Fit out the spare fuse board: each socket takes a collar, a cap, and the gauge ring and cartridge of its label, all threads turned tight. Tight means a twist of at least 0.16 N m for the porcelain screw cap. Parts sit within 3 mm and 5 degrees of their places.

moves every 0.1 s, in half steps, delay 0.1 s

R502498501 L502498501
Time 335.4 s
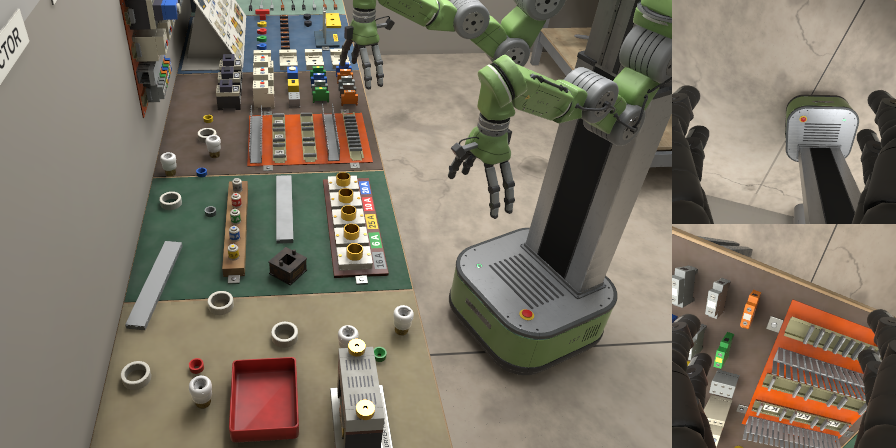C540 R522699651500600500545500411126t518426647i518574647m482574647r482426647e593664666 L580699517500600500455500589126t518574647i518426647m482426647r482574647e641664557

R502496501 L502496501
R502488501e496492499 L504490501e498492499
R504478501e498480499 L504478501e498482499
R504468501e498470499 L502468501e497470497
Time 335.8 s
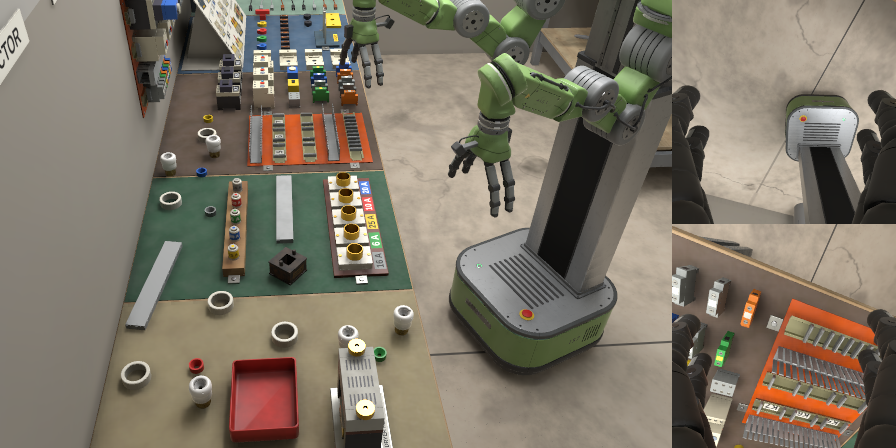C540 R522697651500600500545500411126t518426647i518574647m482574647r482426647e593662666 L580697517500600500455500589126t518574647i518426647m482426647r482574647e641661557

R504460501e496462499 L502460501e497462497
R502452501e496456499 L504452501e496454499
R502444501e496452499 L504444501e496448499
R502446501e496452499 L502446501e497450497
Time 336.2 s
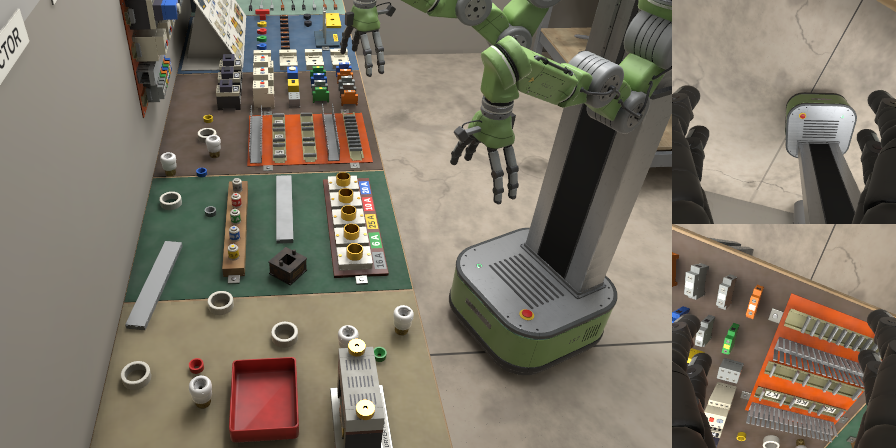C540 R522687651500600500545500411126t518426647i518574647m482574647r482426647e593652666 L580687517500600500455500589126t518574647i518426647m482426647r482574647e641651557

R502454501e496456499 L502454501e497456497
R502454501e496458499 L502454501e496456499
R504454501e498458499 L502454501e496456499
R504454501e498458499 L502454501e496456499
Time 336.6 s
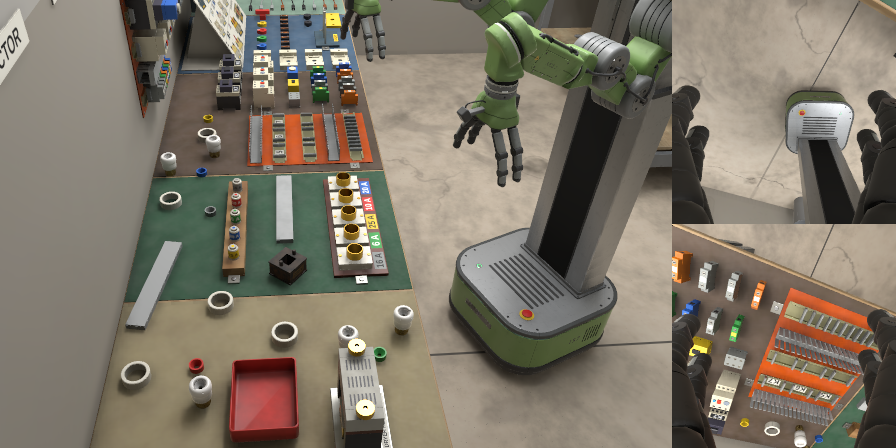C540 R522677651500600500545500411126t518426647i518574647m482574647r482426647e593642666 L580677517500600500455500589126t518574647i518426647m482426647r482574647e640641557

R504454501e496458499 L504456501e496458499
R502454501e496456499 L504454501e498456499
R502454501e496456499 L504454501e496456499
R502454501e496456499 L502454501e496456499
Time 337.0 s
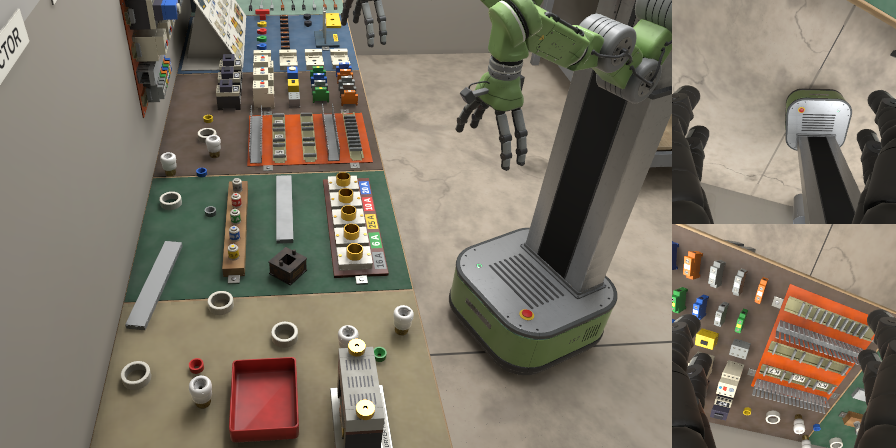C540 R522667651500600500545500411126t518426647i518574647m482574647r482426647e593633666 L580667517500600500455500589126t518574647i518426647m482426647r482574647e641632557

R504452501e496456499 L502452501e496454499
R504452501e496456499 L502452501e496454499
R504452501e496456499 L504452501e496456499
R502454501e496456499 L504454501e496456499
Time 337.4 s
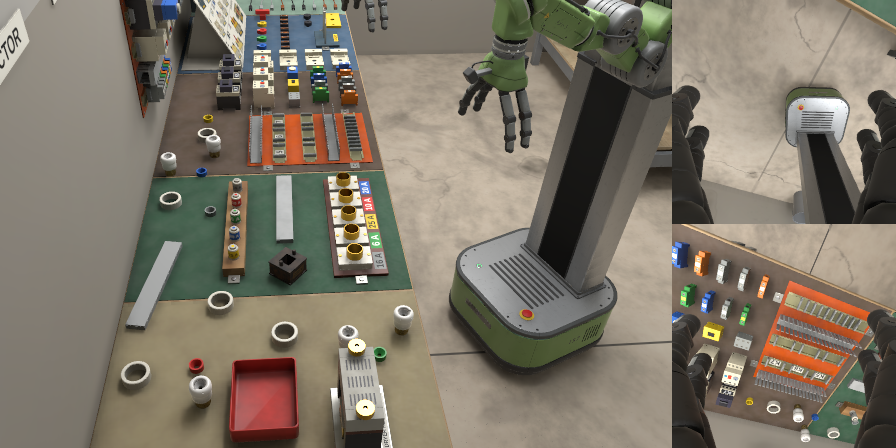C540 R522657651500600500545500411126t518426647i518574647m482574647r482426647e593623666 L580657517500600500455500589126t518574647i518426647m482426647r482574647e641622557

R502452501e496456499 L504452501e496456499
R502452501e496456499 L502454501e496456499
R504454501e496456499 L502454501e496456499
R504456501e496458499 L504456501e496458499
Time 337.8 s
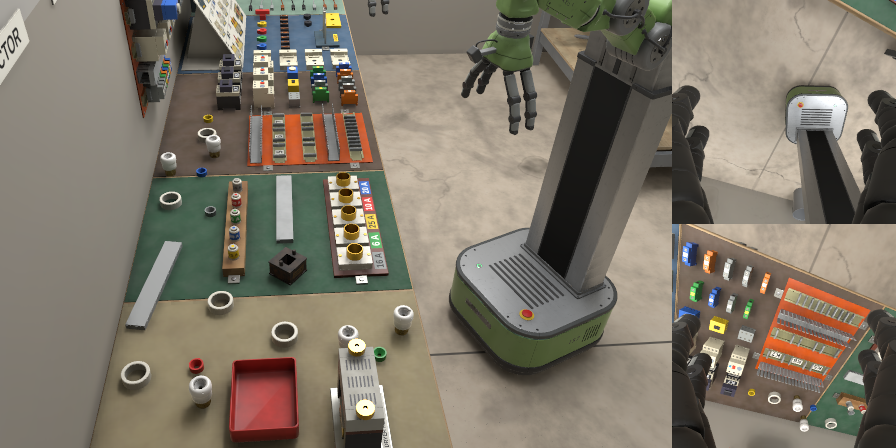C540 R522647651500600500545500411126t518426647i518574647m482574647r482426647e593613666 L580647517500600500455500589126t518574647i518426647m482426647r482574647e641612557

R504462501e496462499 L504462501e496464499
R502474501e499472498 L504474501e498474499
R502484501e496486499 L501484502e496484499
L502492501
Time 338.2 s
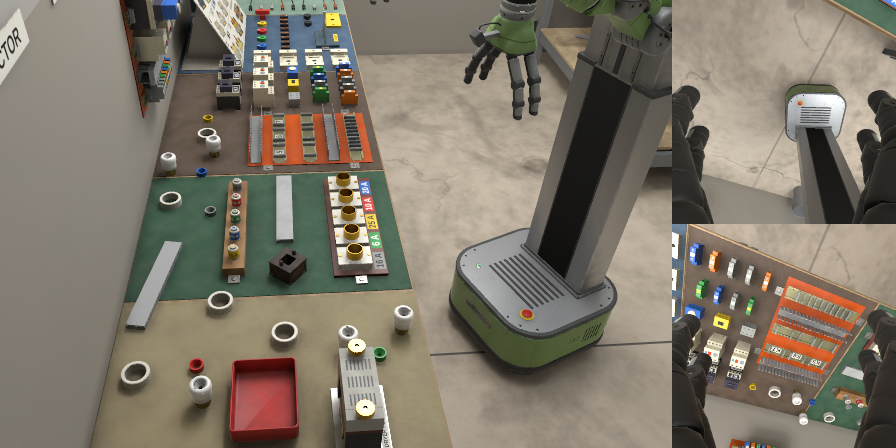C540 R522641651500600500545500411126t518426647i518574647m482574647r482426647e593607666 L580641517500600500455500589126t518574647i518426647m482426647r482574647e641606557

hold
hold
hold
hold
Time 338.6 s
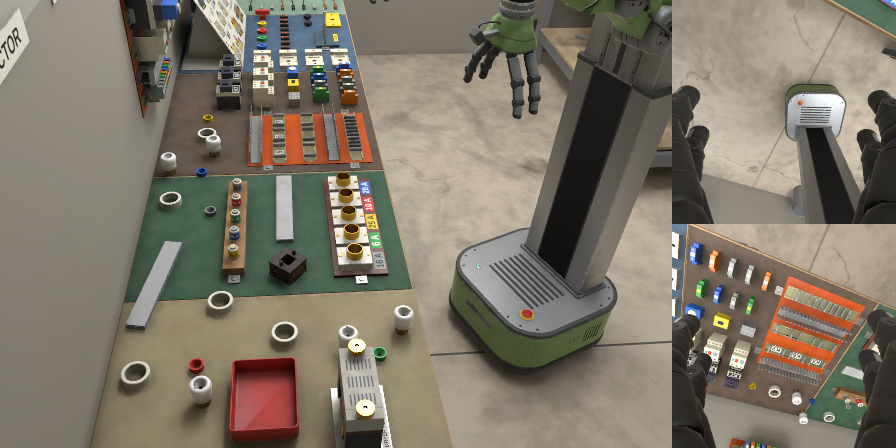C540 R522641651500600500545500411126t518426647i518574647m482574647r482426647e593607666 L580641517500600500455500589126t518574647i518426647m482426647r482574647e641606557

R511518499t500504500i500496500m500496500r500504500 L504498501500454500500t500496500i500504500m500504500r500496500
R516544496t500509500i500491500m500491500r500509500 L504498501500408500500t500490500i500510500m500510500r500490500
R519572493t500512500i500489500m500489500r500511500 L503498503500390500500t500488500i500512500m500512500r500488500
R524592491t500510500i500489500m500489500r500511500 L501498502500390500500t500490500i500511500m500511500r500489500
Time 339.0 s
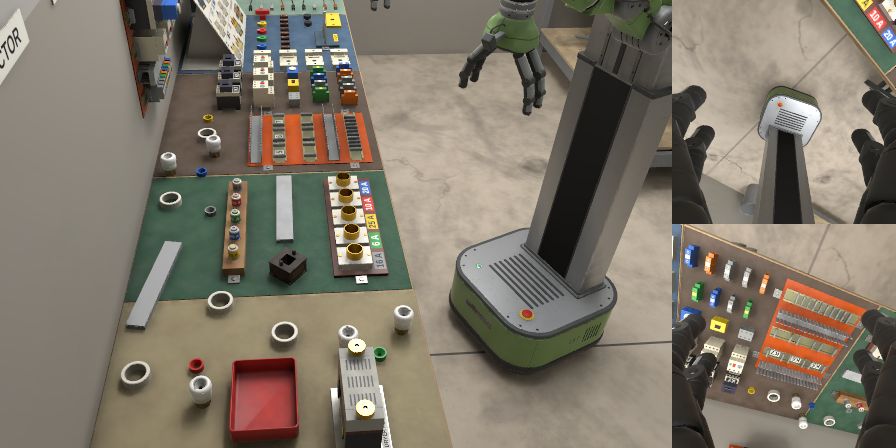C540 R524650650500600500545500411114t518435647i518565647m482565647r482435647e596614666 L580641517500600500415500553114t518565647i518435647m482435647r482565647e640606557

R528602490t500507500i500489500m500489500r500511500 L502498501500390500500t500493500i500511500m500511500r500489500
R528604490t500505500i500489500m500489500r500511500 L504498501499390502500t500495500i500511500m500511500r500489500
R528604492t500505500i500489500m500489500r500511500 L504498501500390500500t500495500i500511500m500511500r500489500
R528602490t500506500i500489500m500489500r500511500 L504498501500390500500t500494500i500511500m500511500r500489500
